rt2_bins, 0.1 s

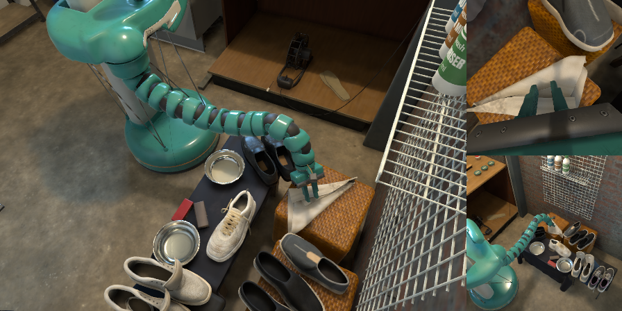R 896 -238 64, 42 -32 -85, -62 -79 0, 25. Camera 934 -781 1094, -31 47 -83, 88 47 -7

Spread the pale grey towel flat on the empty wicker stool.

0 128 129 120 128 128 128 196
